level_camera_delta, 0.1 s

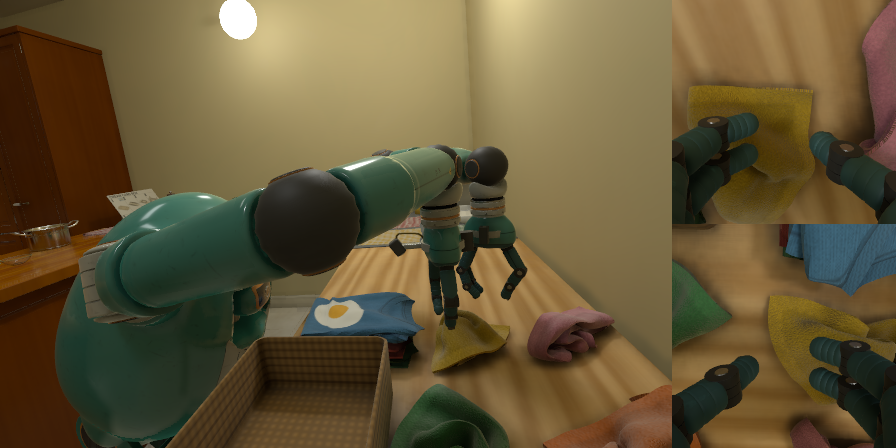R 150 272 556, 1 100 0, 14 0 99, 33, tips 0 -26 145, 12 25 146, -12 25 146. L 262 287 657, -1 100 0, 82 1 -58, 34, tips 0 26 145, 12 -25 147, -12 -25 147. Base. Camera 1156, -2 18 98, 99 12 0

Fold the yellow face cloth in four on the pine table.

R498505502500500500501t500500500i500500500m500500500 L500505496500500500501t500500500i500500500m500500500 B500500500
